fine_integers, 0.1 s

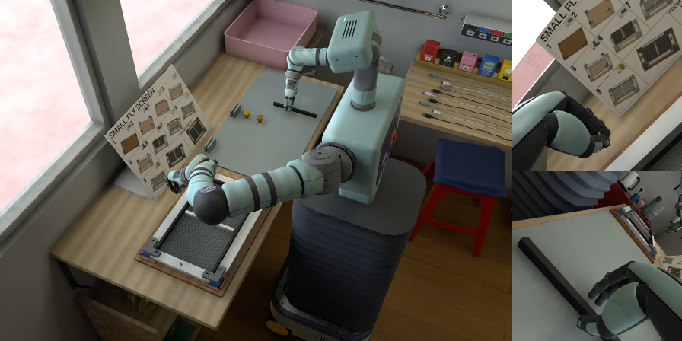R 374 -395 30, 0 0 -100, -5 100 0, 24, tips 12 21 104, 18 58 106, 3 58 105. L 518 250 127, 9 0 -100, -100 1 -9, 0, tips 12 -35 104, 18 -42 105, 4 -41 105. Base. Camera -143 1077 1384, 28 -60 -75, -91 -42 0
37408,-39478,2967,-775,31389,35,2400,1232,2117,10444,1751,5758,10557,335,5795,10518,51827,24962,12660,-21686,21844,-966,0,1195,-3476,10378,1808,-4205,10506,396,-4082,10516,0,0,0

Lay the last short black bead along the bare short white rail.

37401,-39521,2485,-768,31382,6,2413,1226,2110,10445,1748,5765,10555,338,5802,10515,51828,24961,12659,-21694,21851,-984,0,1251,-3764,10283,1809,-3932,10421,402,-3985,10476,-4,9,2
